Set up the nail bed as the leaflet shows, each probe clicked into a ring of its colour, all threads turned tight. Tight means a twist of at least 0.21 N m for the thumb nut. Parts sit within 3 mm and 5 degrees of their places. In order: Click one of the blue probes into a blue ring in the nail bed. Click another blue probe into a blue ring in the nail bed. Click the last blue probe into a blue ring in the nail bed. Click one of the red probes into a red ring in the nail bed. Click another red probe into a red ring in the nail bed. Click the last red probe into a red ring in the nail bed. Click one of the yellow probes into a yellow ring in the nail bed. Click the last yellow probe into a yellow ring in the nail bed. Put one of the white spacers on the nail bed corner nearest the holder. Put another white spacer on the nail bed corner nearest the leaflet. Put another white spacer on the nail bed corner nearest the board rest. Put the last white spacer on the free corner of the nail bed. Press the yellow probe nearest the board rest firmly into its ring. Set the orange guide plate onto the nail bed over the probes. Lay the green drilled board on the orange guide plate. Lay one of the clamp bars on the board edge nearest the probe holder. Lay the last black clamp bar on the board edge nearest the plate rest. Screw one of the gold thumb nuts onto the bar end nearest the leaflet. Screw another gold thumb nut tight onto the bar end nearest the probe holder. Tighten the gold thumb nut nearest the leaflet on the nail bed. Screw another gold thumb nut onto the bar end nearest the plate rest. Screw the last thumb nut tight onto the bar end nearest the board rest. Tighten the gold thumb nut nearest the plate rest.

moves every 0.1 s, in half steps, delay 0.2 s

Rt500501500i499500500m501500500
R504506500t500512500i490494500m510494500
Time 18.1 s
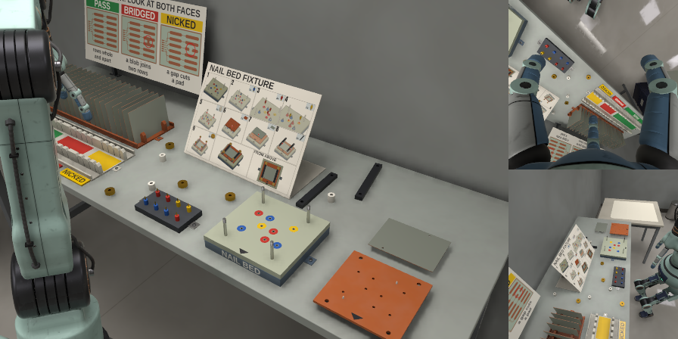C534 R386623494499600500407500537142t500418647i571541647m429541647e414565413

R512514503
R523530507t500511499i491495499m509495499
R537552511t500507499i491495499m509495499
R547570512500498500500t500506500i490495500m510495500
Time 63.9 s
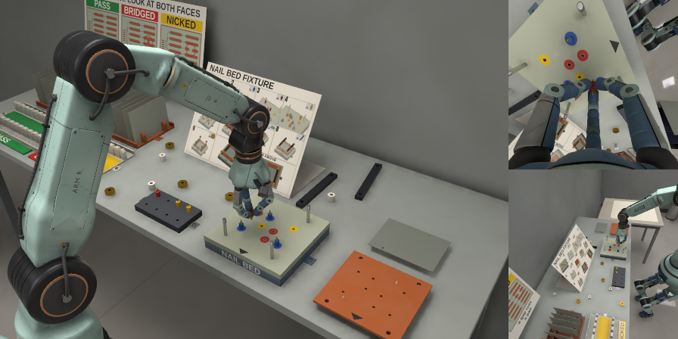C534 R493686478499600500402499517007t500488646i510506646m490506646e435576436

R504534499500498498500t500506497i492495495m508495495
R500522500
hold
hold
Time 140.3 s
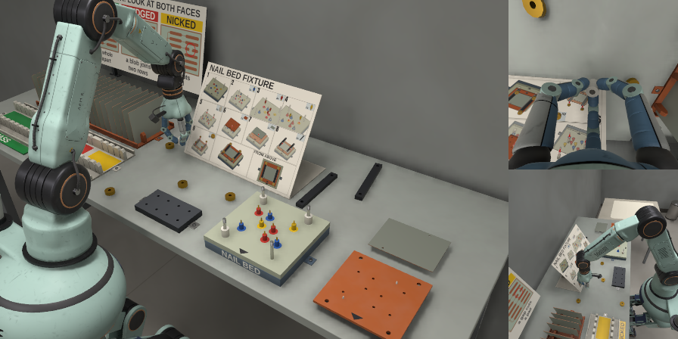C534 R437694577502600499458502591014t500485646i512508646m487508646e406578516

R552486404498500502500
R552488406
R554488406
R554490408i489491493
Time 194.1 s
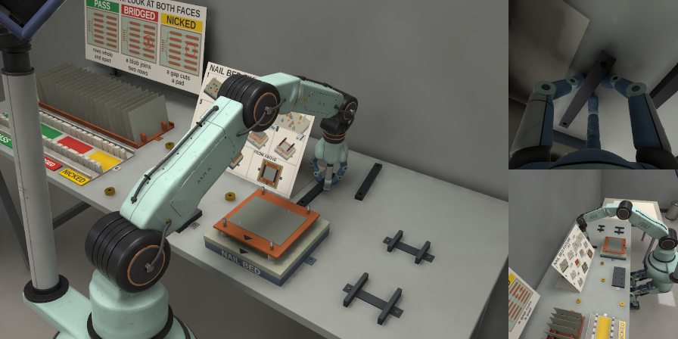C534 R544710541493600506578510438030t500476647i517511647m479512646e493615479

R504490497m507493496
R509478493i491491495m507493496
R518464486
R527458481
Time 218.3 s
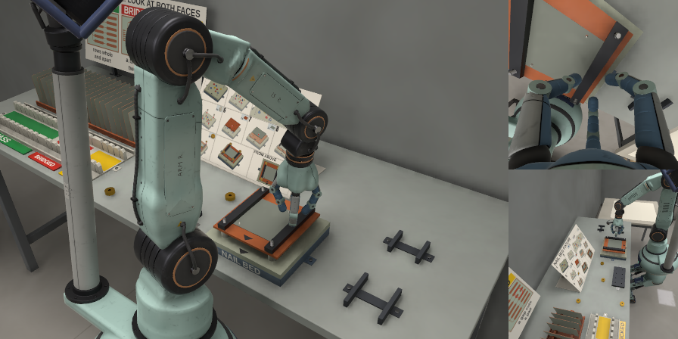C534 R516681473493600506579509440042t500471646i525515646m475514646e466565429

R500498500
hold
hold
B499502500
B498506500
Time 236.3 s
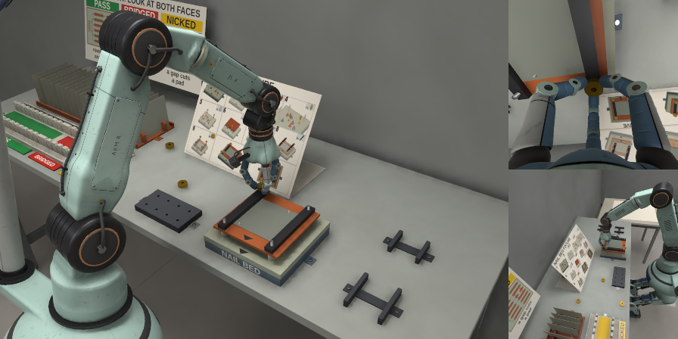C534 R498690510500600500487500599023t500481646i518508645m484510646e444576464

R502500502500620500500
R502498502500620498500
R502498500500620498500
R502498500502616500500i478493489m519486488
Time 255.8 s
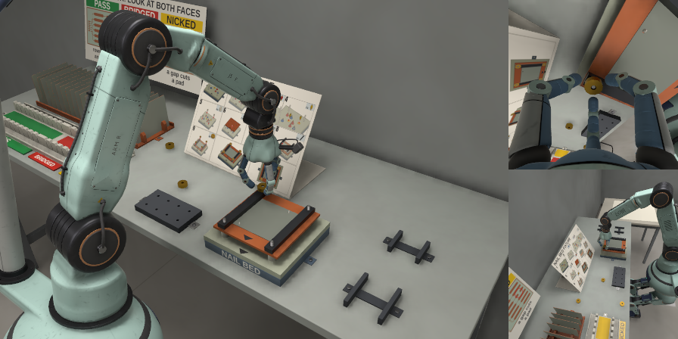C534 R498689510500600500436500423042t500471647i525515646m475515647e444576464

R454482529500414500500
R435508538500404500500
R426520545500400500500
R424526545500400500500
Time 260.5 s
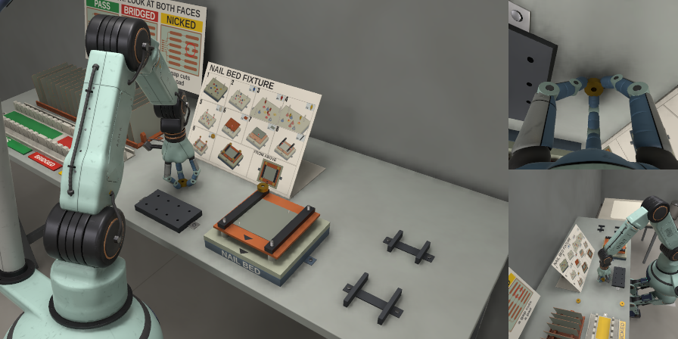C534 R440709544500600500566500575022t500482646i518511646m485510646e431584486

R544464419498410500500
R547462413498404500500
R548462409498400500500
R547462411498400500500
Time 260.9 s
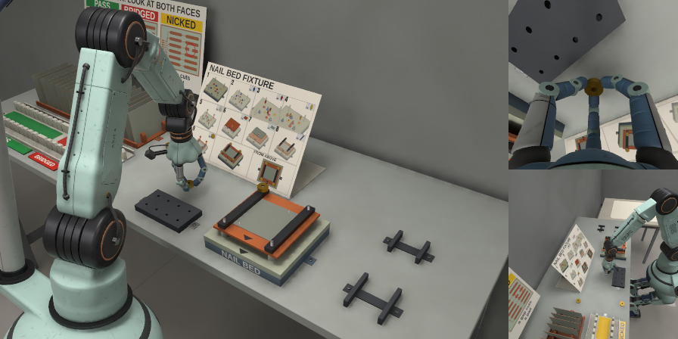C534 R447701530500600501516499599022t500482646i518511646m484510646e431577474

R549462411498400500500
R550462409496400498500
R550462407496398498500
R550462409498398500500
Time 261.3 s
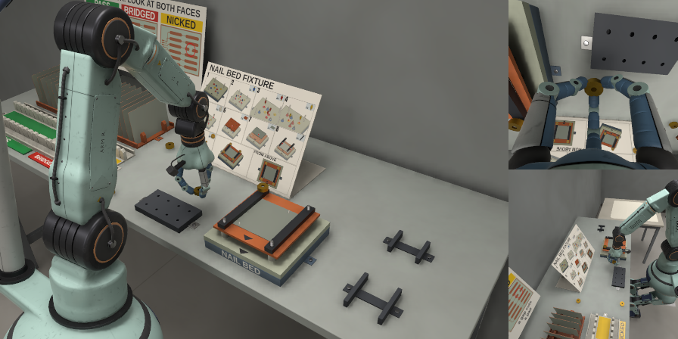C534 R458693511500600501445499583022t500482646i518511646m484510646e429570458

R549462411498400500500
R547466413496402498500i476485485m524483483
R544472419496404498500
R537482430498412500500
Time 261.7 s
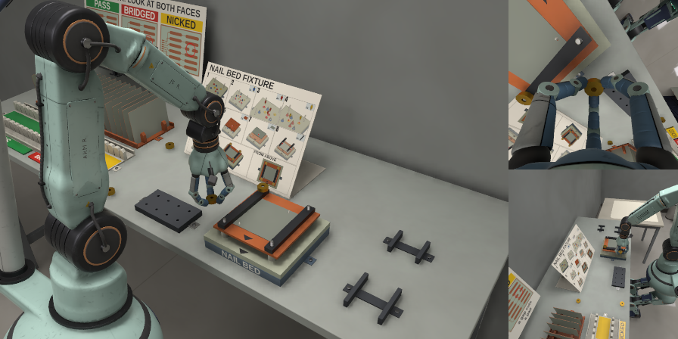C534 R468685491500600501403500523022t500482646i518511646m484510646e422566445

R526502457498436500500
R510520485498464500500
R502518498498484500500
hold
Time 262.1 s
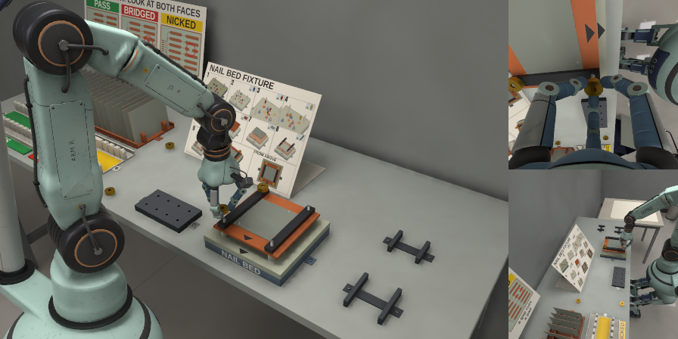C534 R474684479500600501405500468022t500482646i518511646m484510646e418565442

hold
hold
hold
hold
hold
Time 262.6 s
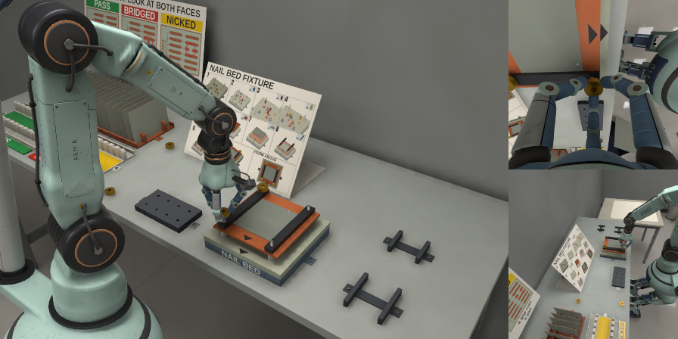C534 R474685479500600500406500465022t500482646i518511646m484510646e419565443

R502504502t500518490i478486485m523484484
R501510504500502500500t500518491i479486487m522484486
R502514502t500517491m521485486
R500516500i480487488
R500514500i481488489m521486487
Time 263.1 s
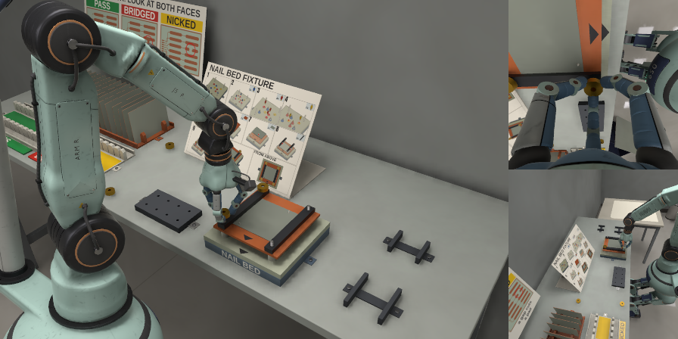C534 R475687480500600500406500465023t500481646i518510645m484509646e420565444

R500512502t500517492m520486487
R502508500502506500500
R502502500502518500500
R502500502500554500500
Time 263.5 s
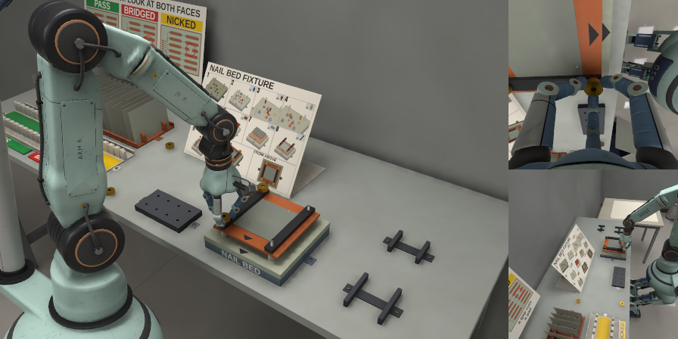C534 R475690479500600500406500466023t500481646i518510646m484509646e422566446

R502500502500590500500
R502500500500608500500
R502500500500614500500
R502500500500614498500
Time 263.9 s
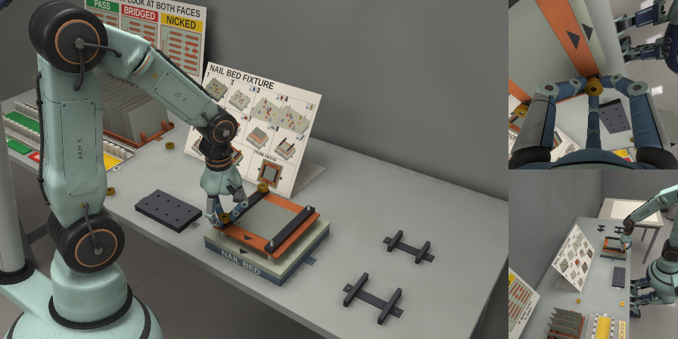C534 R475690479500600501401500512023t500481646i518510646m485510646e422566446

R502500500500612498500
R502500500500612500500i480489489m518485488
R502500500502610500500
R500500500500612498500
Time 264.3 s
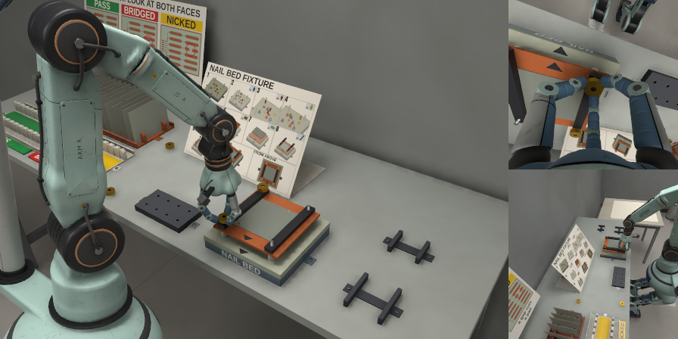C534 R475690479501600500443500582023t500481646i518510646m485510646e422566445

R500500500500614498500
R500500500502612500500
R500500500502612500500
R500500500500612500500
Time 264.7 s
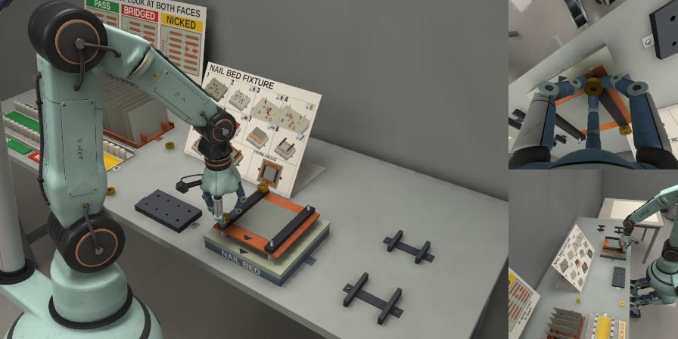C534 R475690479501600499523500597023t500481646i518510646m484509646e422566445

R500500500500612498500
R500500500500612498500
R500500500500612500500
R500500502500610500500
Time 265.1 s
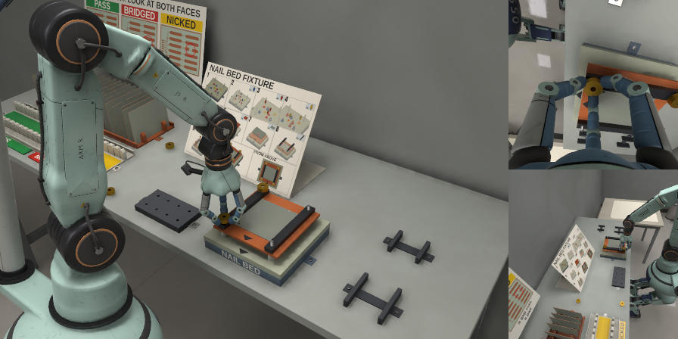C534 R475690479501600499588500547023t500481646i518510646m484509646e423566446

R500500502500612498500
R500500502502612498500
R500500502502614498500
R500500502500612498500
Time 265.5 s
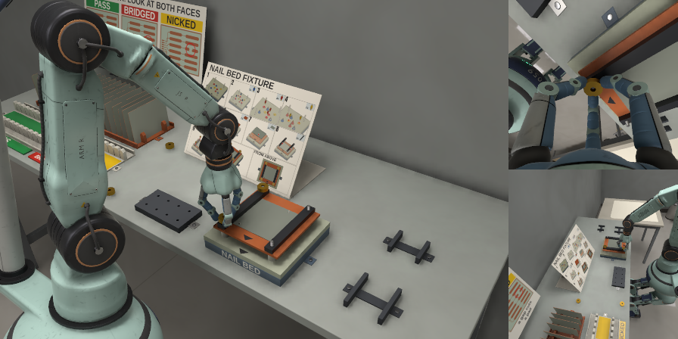C534 R475690479500600498594500467023t500481646i517510645m484509646e423566446

R500500502500612498500
R500500502500610500500
R500500502500610500500
R500500502500610498500
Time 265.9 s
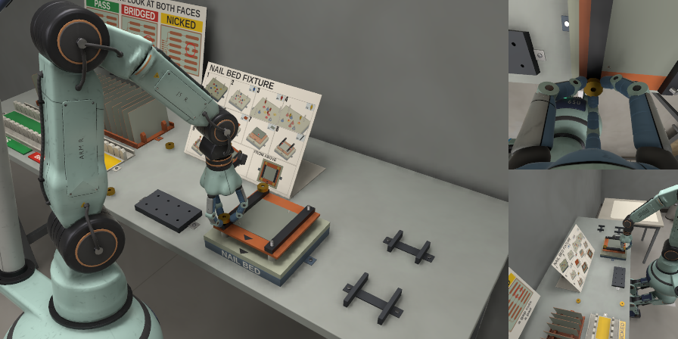C534 R475690479499600499538500407023t500481646i517511646m484509646e423566446

R500500502500612498500
R502500502500612498500
R502502502500602500500
R500500502500564500500i482488489m519485487
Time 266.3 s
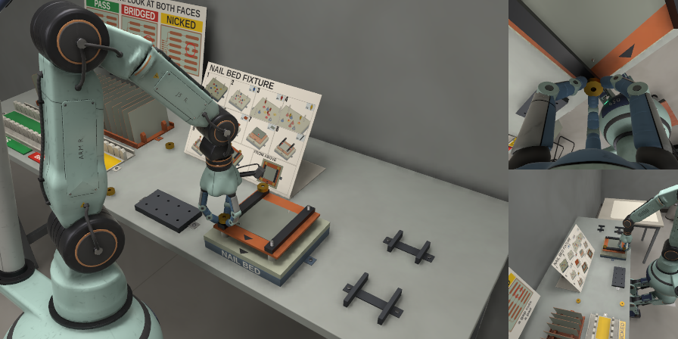C534 R475690479499600500457500410023t500481646i517511646m484509646e423566446

hold
hold
hold
Rt500509496i490494495m510492495
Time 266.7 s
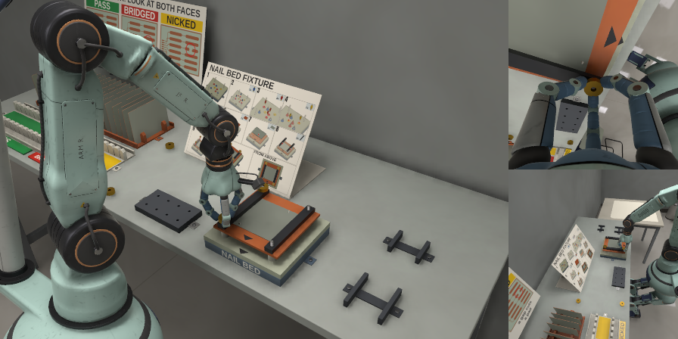C534 R475690479499600500426499433023t500481646i518510646m484509646e423566446

R502500502500498498500t500501500i499500500m500500501
R502500500500492498500t500498500i502501500m498501500
R500500500498478500500t500495500i503502500m496501500
R500500500498442500500
R500500500500408500500
R500500498500394500500i500499500m498501500
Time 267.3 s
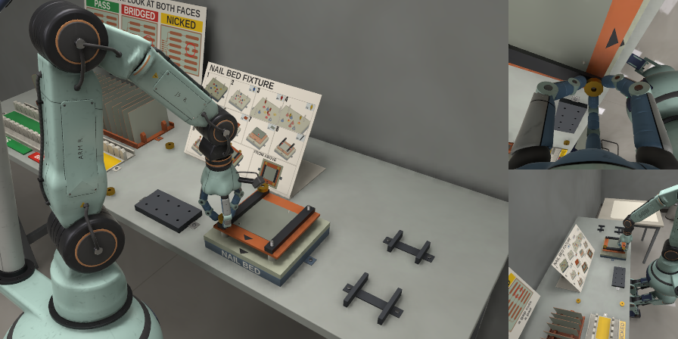C534 R475690479500600500431500428028t500479647i520512646m482511647e423566446

R500500498500390500500t500499500i500499500
R500500500500390500500
R500500500500388500500m499501500
R500500500500388500500i500500501
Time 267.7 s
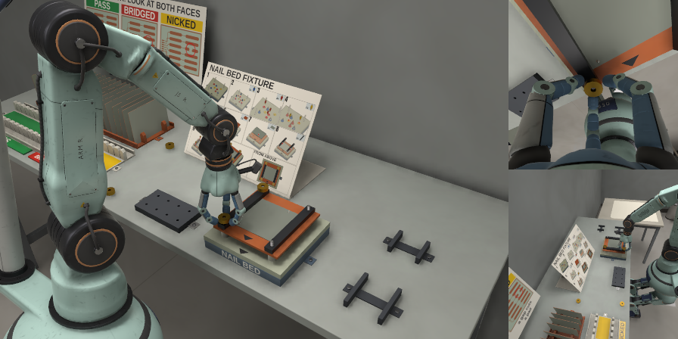C534 R475690479500600500498500400032t500476646i521512646m479512647e422566446

R500500500498392500500
R500500500498390500500
R500500500500390502500
R500500500500390502500
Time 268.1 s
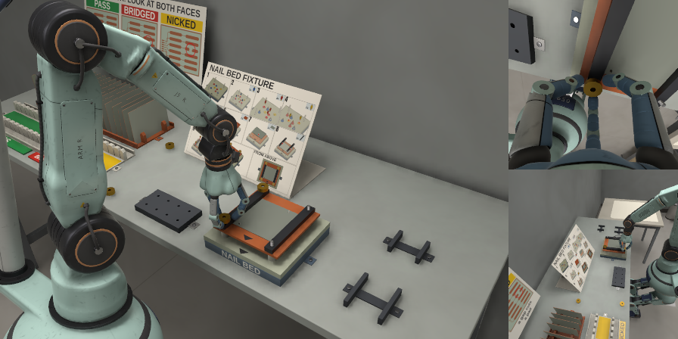C534 R475690479501600500572499431034t500475646i521512647m478512647e422566445

R500500500500388500500
R500500500500388500500
R500500500498390500500
R500500500498390500500
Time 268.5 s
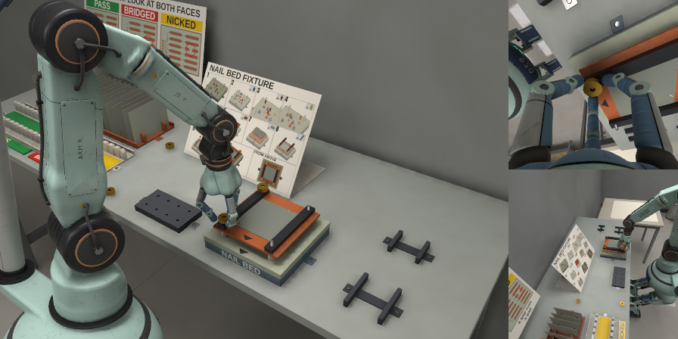C534 R475690479500600500600500507034t500475646i521512647m478513647e422566445

R500500500500388502500
R500500500500390502500
R500500500498392500500
R500500500498390500500
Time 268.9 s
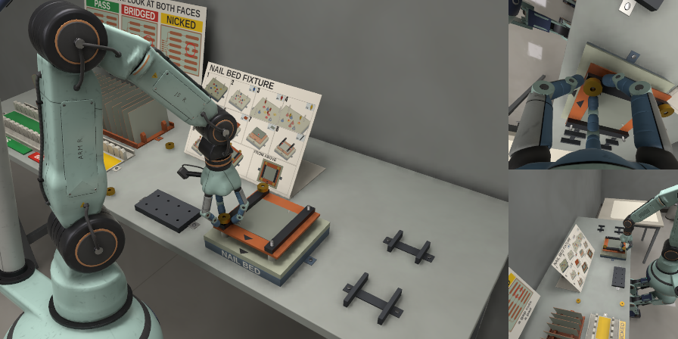C534 R475690479500600500562500579034t500475646i521512647m478513647e422566446

R500500500500390500500
R500500500500390502500
R500500500500388500500
R500500500500392500500
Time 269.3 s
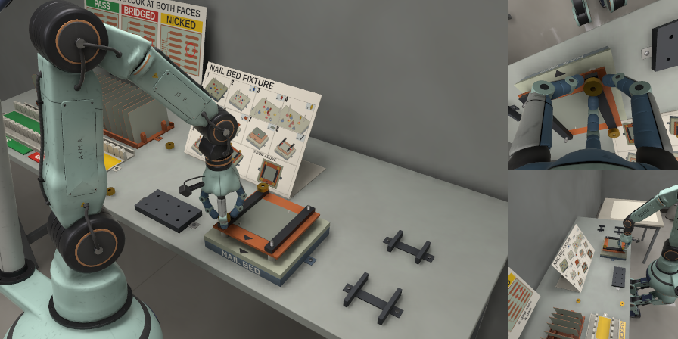C534 R475690479500600500485500599034t500475646i521512647m478513647e422566446

R500500500498392500500
R500500500498390500500
R500500500500396500500
R500500500500436500500
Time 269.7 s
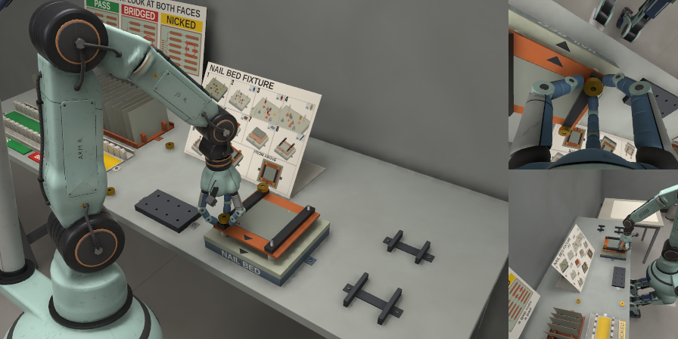C534 R475690479500600500417500556034t500475646i521512647m478513647e423566446

hold
hold
R500500500500500500500
hold
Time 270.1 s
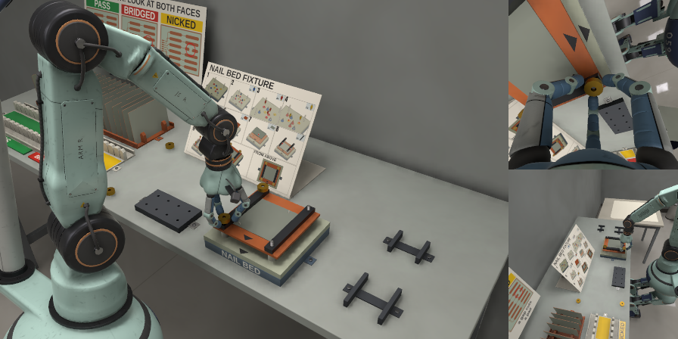C534 R475690479500600500400500509034t500475646i521512647m478513647e422566446

Rt500504500i495497500m505497500
hold
Rt500504500i495497500
R500500500500502500500t500505500i499500499m505497499
R500500500500504500500t500502500m501500499
R500500500500508500500t500506498i489494495m509495496
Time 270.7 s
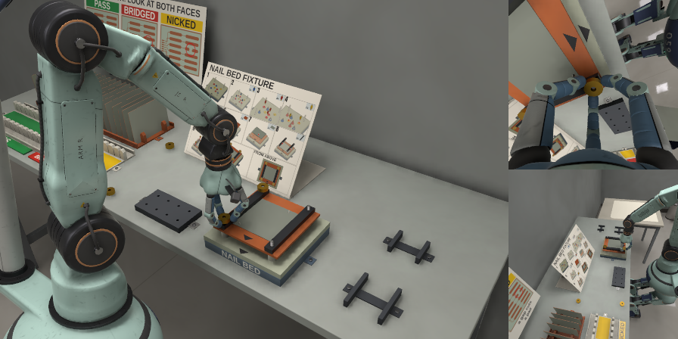C534 R475690479500600500400500509027t500479646i519511648m482511647e422566446

R500500500500520500500t500510495i482490492m515491492
R500500500500558500500t500511494i481489491m516490491
R500500500502598500500i483490491
R500500500502618500500t500512494i483490491m516490491
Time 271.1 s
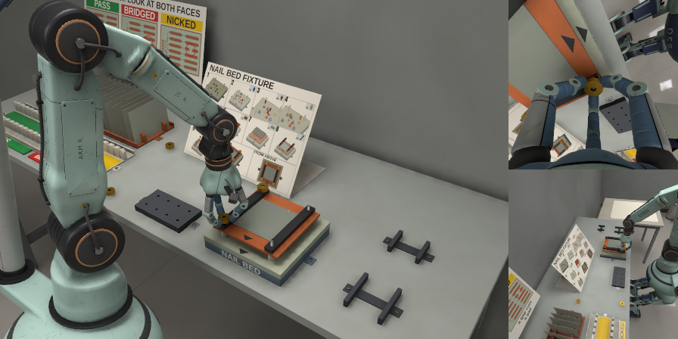C534 R475690479500600500401500517024t500480647i518510647m483510647e422566446

R500498500500620500500t500514493i481490489m517489490
R500498500500620500500t500515493i479489488m519487489
R500500500500620498500t500516492i478488487m520487487
R500498500500618498500
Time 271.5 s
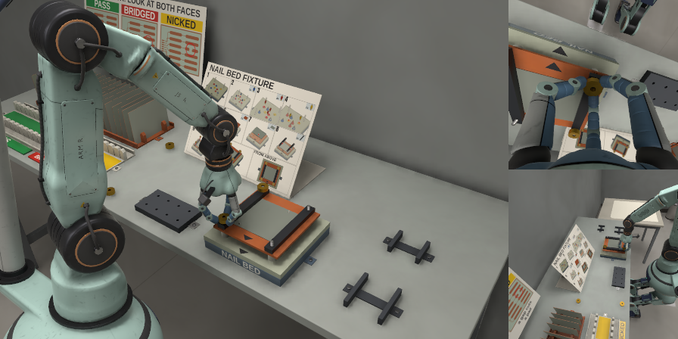C534 R475690479500600500443500582023t500480646i517509647m484510646e423566446

R500498500500620500500m520487488
R500498500502620500500
R500498500502622498500
R500498500500618498500
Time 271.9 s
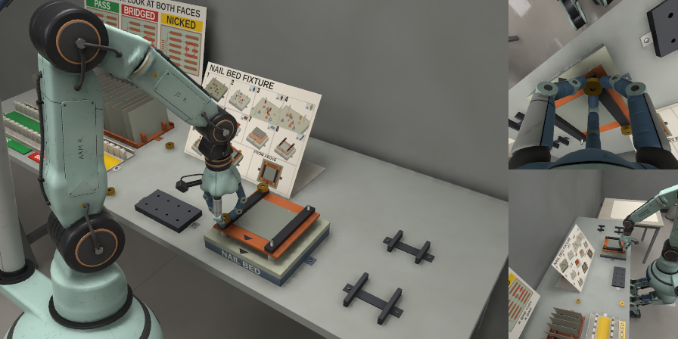C534 R475690479500600500528500596023t500480646i517509646m484510646e423566446

R500498500500618500500
R500498500502618500500
R500498500502620500500
R498498500500620500500
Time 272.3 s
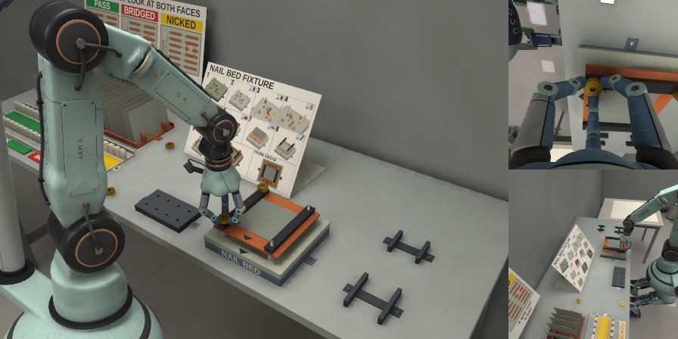C534 R475690479500600500593500538023t500480646i516510646m484510646e423566446

R500498502500618500500
R500498502500618498500
R500498500500618498500
R500498502500620498500
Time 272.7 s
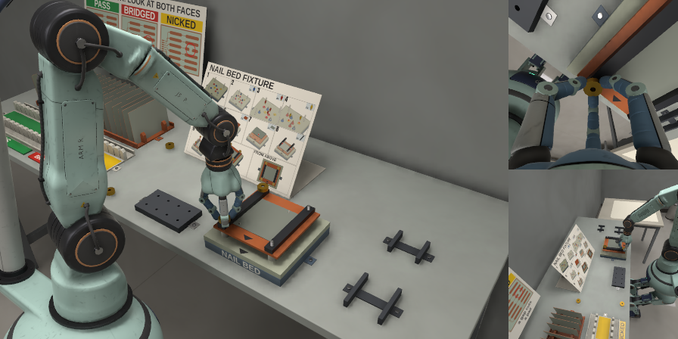C534 R475690479500600500587500451023t500481646i516510646m483510646e423566446

R500498502500620500500
R500498502502620500500
R500498502500620498500
R500498502500620498500t500516492i480487488m520486487
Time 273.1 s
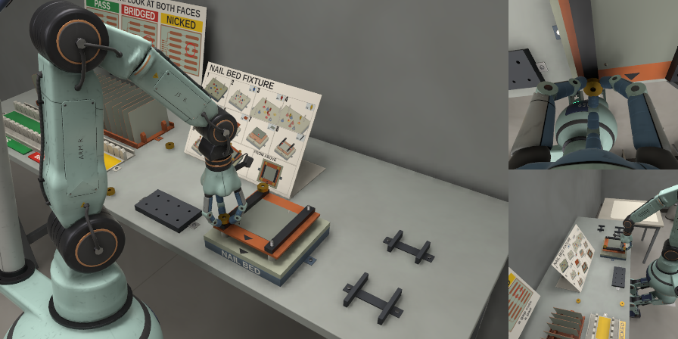C534 R475690479500600499516499401023t500481646i516510646m484510646e423566446

R500498502500612500500
R502498500500570500500
hold
hold
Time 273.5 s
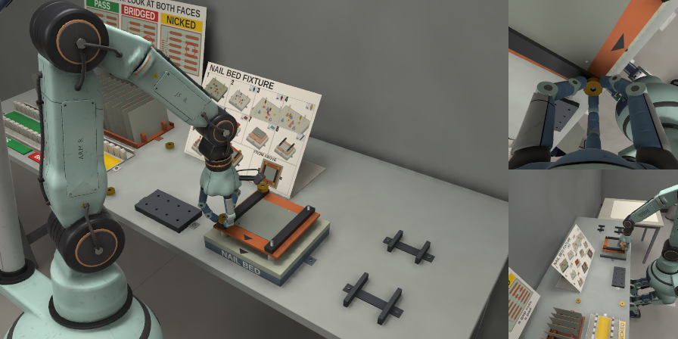C534 R475690479500600499435499424023t500481646i517510646m484510646e423566446

hold
Rt500508497i489493495m510492495
Rt500499500i499500500m501500500
R502498502500492498500t500498500i502501500m498501500
R502498502500478500500t500496500i503502500m497502500
R500498500500440500500m498501499
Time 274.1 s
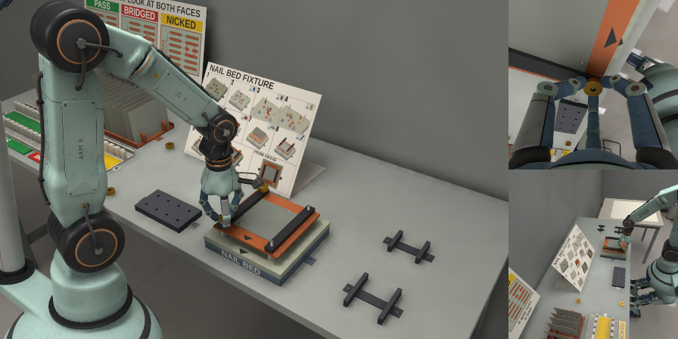C534 R475690479500600499427499432024t500480646i517510647m483510647e423566446

R500500500500402500500t500499500
R498500500500382500500i502500500m498501500
R500500500500380502500t500499500
R500500498500380502500t500499500
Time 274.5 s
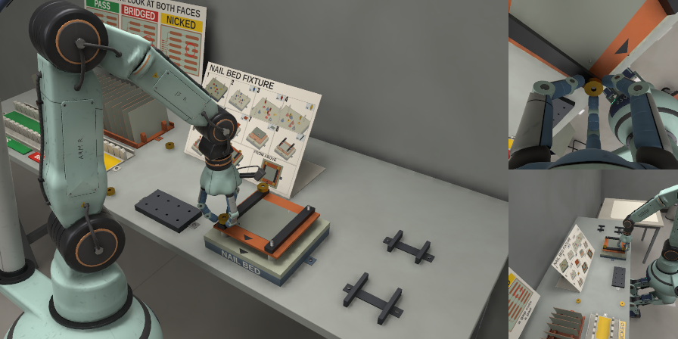C534 R475689479501600500462500407031t500476646i520512647m480512646e422566446

R500500498500380500500
R500500500500380500500t500499500
R500500500498382500500
R500502500498380500500
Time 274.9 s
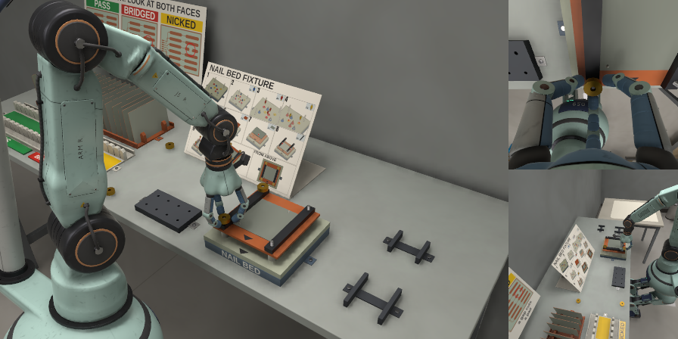C534 R475689479500600500548500413033t500476646i522512647m479513647e422566445

R500500500500380502500
R500500500500380502500
R500500500500380500500
R500500500500380500500
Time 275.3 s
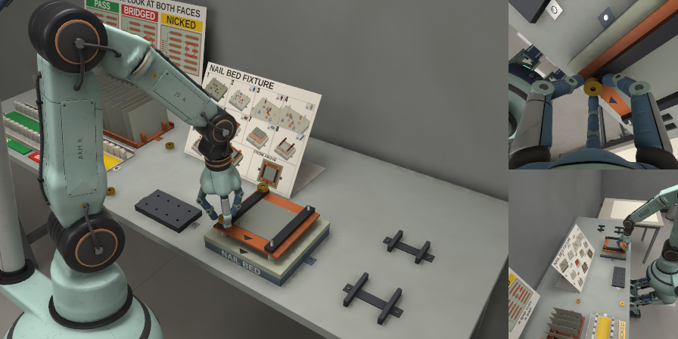C534 R475690479500600500599500483034t500475646i522512647m479513647e422566446

R500500500498380500500
R500500500498380502500
R500500500500382502500
R500500500500382500500
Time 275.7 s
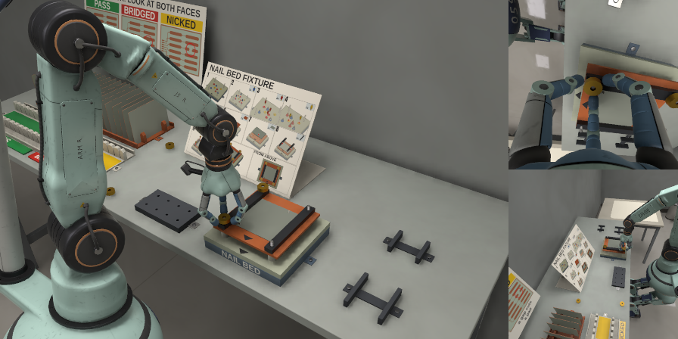C534 R475690479501600500575499567034t500475646i522512647m479513647e422566445

R500500500500380500500
R500500500498382500500
R500500500498380500500
R500500500500378500500
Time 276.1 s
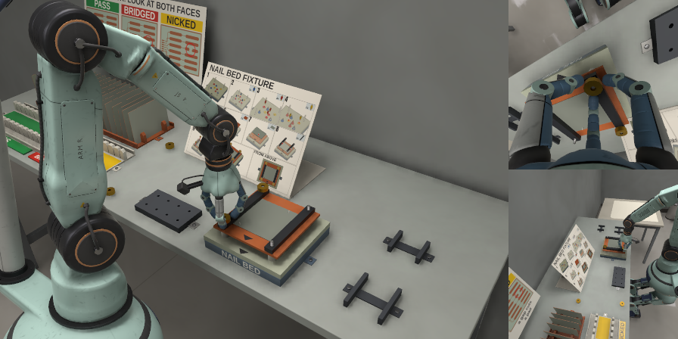C534 R475690479500600500496500600034t500475646i522512647m479513647e422566446

R500500500500380502500
R500500500498380500500
R500500500500388500500
R500500500500432500500
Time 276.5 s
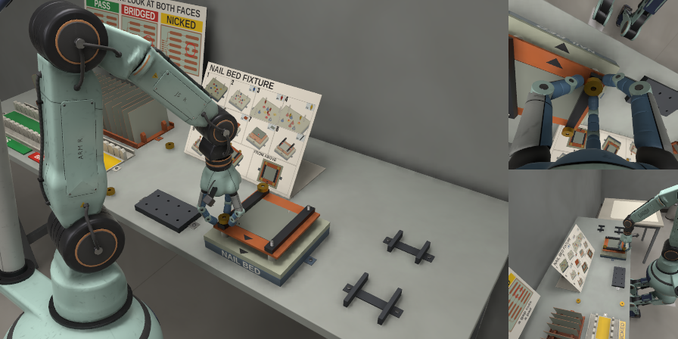C534 R475690479500600500419500559034t500475646i522512647m479513647e423566446

R500500500500476500500
hold
hold
Rt500504500i494497499m504497500
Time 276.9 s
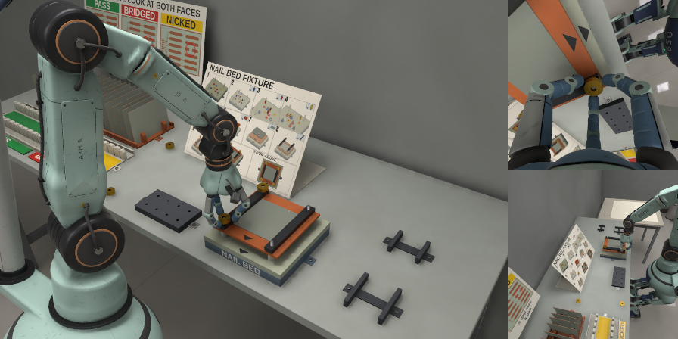C534 R475690479500600500400500509034t500475646i522512647m479513647e422566446

hold
R500500500500502500500m504497500
R500500500500504500500t500504501i499500500m502499500
R500500500500508500500m500500499
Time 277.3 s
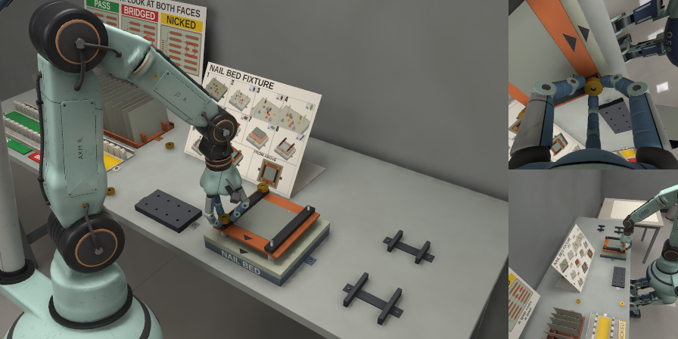C534 R475690479500600500400500510027t500478646i518511647m481511647e422566446

R500500500500520500500t500503498i494497497m506496497
R500500500500558500500t500509495i485492493m514491493
R500500500500598500500t500515492i478487487m521487488
R500500500500614500500t500516492i478488487m522487487
